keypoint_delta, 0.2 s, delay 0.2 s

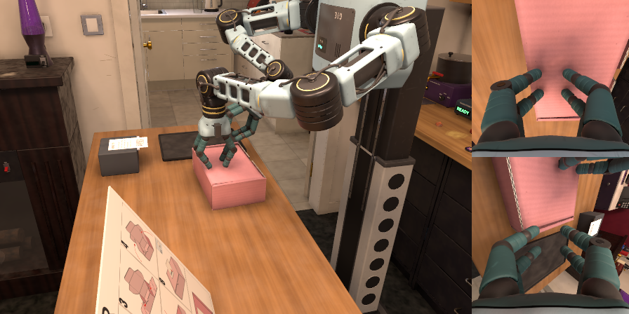R -8 455 1073, -63 75 -20, -72 -66 -22, 30, tips 19 -24 131, 19 22 131, -19 24 131, -19 -24 131. L -53 483 928, 0 100 0, 96 0 27, 30, tips 18 26 131, 19 -20 130, -19 -19 130, -19 26 131. Base. Camera 570, 1 45 89, 100 -1 0

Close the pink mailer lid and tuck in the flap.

R428498535465475495481471502t500501500i500499501m500499500r500501500 L476498489508501500493501501t500500500i500493502m500490503r500499500 B500500500
